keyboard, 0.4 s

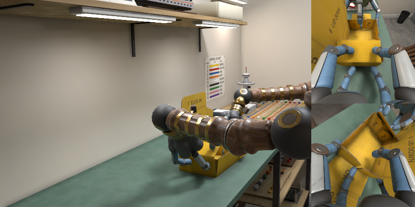R 265 422 1365, -46 64 -61, -81 -2 59, 152, tips 0 -92 180, 50 0 179, -1 80 178, -37 -6 179. L 147 388 1169, 44 63 64, 84 -55 -4, 80, tips 0 50 179, 49 0 179, 0 -50 179, -49 0 179. Base. Camera 472, -1 17 99, 100 3 0

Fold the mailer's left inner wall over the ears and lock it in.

R> x15 L> d5 r2 w7 k4 j2 index -1 -1 0
